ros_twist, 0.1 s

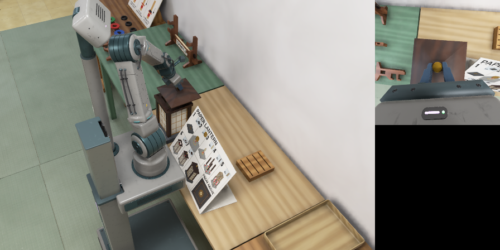R 353 320 310, 44 9 -90, 19 -98 -1, 25. Base. Camera -248 -878 1498, 32 59 -74, 89 -46 2

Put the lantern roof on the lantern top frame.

twist: {linear: {x: -0.079, y: 0.009, z: -0.021}, angular: {x: 0.00, y: 0.00, z: 0.00}}
gripper: {position: 0.000}
cmd_vel: {linear: {x: 0.000, y: 0.000}, angular: {z: 0.00}}
